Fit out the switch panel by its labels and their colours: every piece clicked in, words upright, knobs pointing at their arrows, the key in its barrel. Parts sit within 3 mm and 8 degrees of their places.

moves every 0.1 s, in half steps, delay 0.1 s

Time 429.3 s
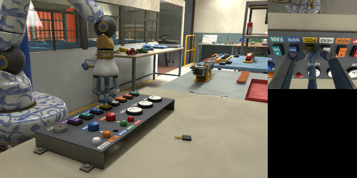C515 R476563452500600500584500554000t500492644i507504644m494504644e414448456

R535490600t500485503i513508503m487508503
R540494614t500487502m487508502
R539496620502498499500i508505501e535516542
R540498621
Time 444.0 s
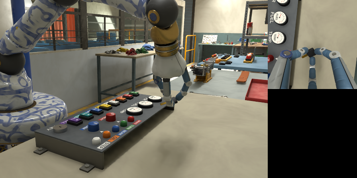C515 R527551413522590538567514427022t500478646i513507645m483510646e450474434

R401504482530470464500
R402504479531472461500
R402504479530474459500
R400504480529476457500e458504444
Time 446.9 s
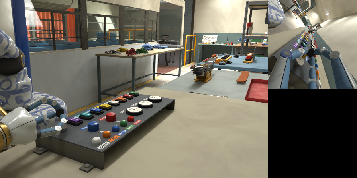C515 R450558399549496587575451455022t500478646i513507644m481510646e401489382

R500506500
R500506500i501500500
R500506500
R500506500
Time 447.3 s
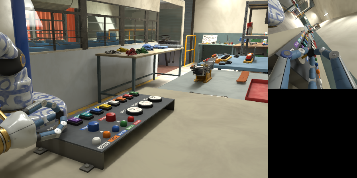C515 R449559399550495586574451454022t500478646i512507644m481511646e399491381

Ri499500499
hold
hold
hold
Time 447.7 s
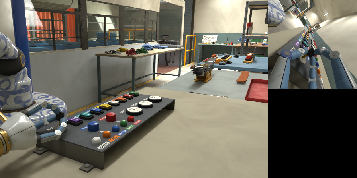C515 R449560399550495586574451454021t500478646i512507643m482511646e399492380

hold
R500502500
R500504500
R500506500
R500506500t500504499m504496498
Rt500501499m501499499
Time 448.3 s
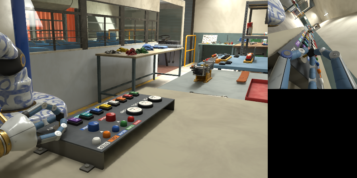C515 R450561399550495586574451454021t500478646i512507643m482511646e399492380

Rt500499500i501500500m499500500
Rt500498500i501501500m498500500
Rt500497500i502501500m498501500
Rt500497500i503502500m497501500
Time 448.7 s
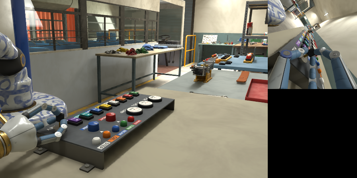C515 R449561399550495586574451454022t500478646i512507643m482512646e399493380

Rt500497500m497501500
Ri506504502
Rt500499501i507504503m498501501
R497498495498500501500i507504503
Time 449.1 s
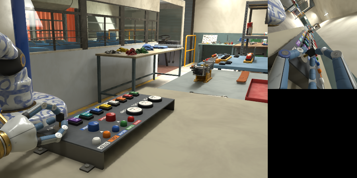C515 R450561399550495586574451454030t500474646i516509644m478513646e399493380

R493494490495500503500m499501500
R494484492481500511500
R498472497463500521500
R501464504446500531500
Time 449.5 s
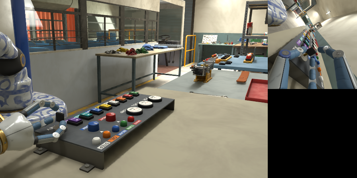C515 R449560397550502586576451457036t500473647i522513647m477513647e399489382

R504462509432500539500t500503500i498498500m502499500
R506464515421498544500t500505500i496497500m504498500
R508468519416498548500t500505500i496497500
R510476520419500548500t500505500i495498500m504497500
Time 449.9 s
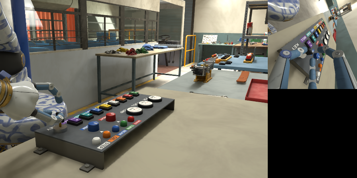C515 R449554399542554573589459479032t500476647i521512647m479513646e402461407

R510484517420500547500t500505500i495498500m504497500
R509492516427500542500t500505500i495498500m504497500
R508498511433500538500t500505500i495497500m504498500
R506500508448500530500t500505500i495497500m504498500
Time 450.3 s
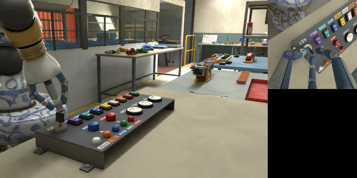C515 R450552401519592534598481496022t500482647i516510647m483510647e400447439

R505500504465500520500t500505500i495497500m504498500
R503502500481500511500t500505500i495497500m504498500
Rt500505500i495497500m504497500
Rt500505500i495497500m504497500
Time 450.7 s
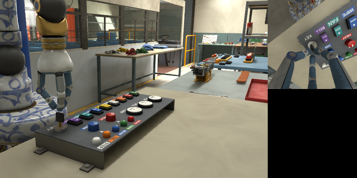C515 R450553402501600501600499499010t500488647i510506647m487507647e398446447

Rt500505500i495497500m505497500
Rt500504500m505498500
Rm505497500
Rt500505498i494496497m504498498
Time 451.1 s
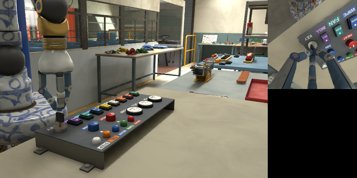C515 R450553402500600500600500499000t500493648i506504648m491505647e399446447

Ri494496496m505497497
hold
Rt500505497i494496496
Rt500506497m505497497
Ri493495496m506497497
hold
R500502497500498500500
R500508493500494500500t500505497i494496496
R501510492500494500500
R502510496500496500500
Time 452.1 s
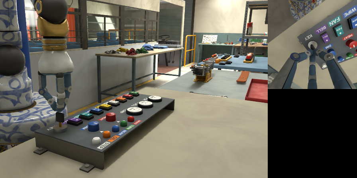C515 R450554401500600500600500501000t500494647i506504648m493504647e399446446

R500512500
R497516502
R496522501
R497524500t500504498
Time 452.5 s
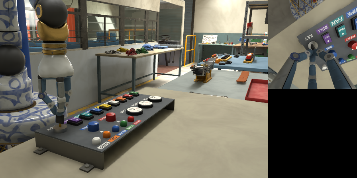C515 R450556401500600500600500503000t500494647i505505647m493504647e400446445

R498526501t500513493i485490490m516491490
R498526501t500527481i469481471m532482471
R498528501t500537467i458474448m542476449
Rt500537468i458473448m542476448
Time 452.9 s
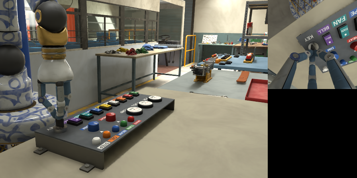C515 R450559401500600500600500503000t500495646i504505646m493503647e401446443

Ri460473450
hold
Rm542477449
R503514500
R503498500
R503476500t500527480i467477465m536480463
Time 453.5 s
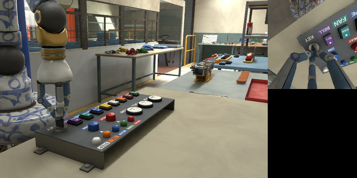C515 R449559401500600500600500503000t500497645i502505645m493503646e401446444

R501452502t500489505i498495499m504499498
R497422500t500440507i544522508m457526506
R495394496t500427502i568537501m436539500
R485388489t500441494
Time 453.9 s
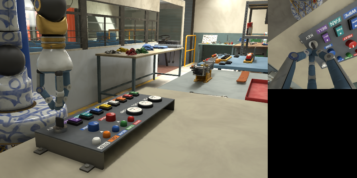C515 R450552401500600500600500503001t500490648i505504647m492503647e397446448

R473404480t500473493
R467436472
R465470468t500497499
R473492475
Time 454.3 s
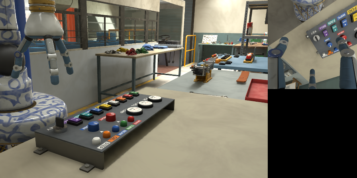C515 R446531398500600500600500503142t500419647i569540648m431540648e391445455

hold
hold
hold
hold
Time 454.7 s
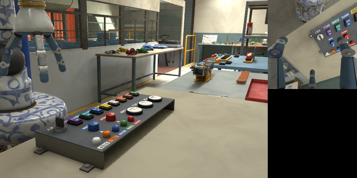C515 R442529394500600500600500503142t500417647i571541647m429541647e391445455

hold
hold
hold
hold
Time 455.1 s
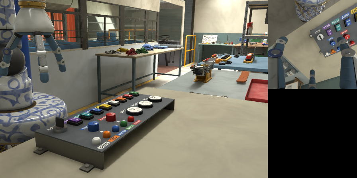C515 R442529394500600500600500503142t500417646i571541647m429541647e391445455

hold
hold
hold
hold
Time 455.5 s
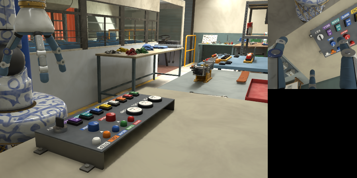C515 R442529394500600500600500503142t500417646i571541647m429541647e391445455

done
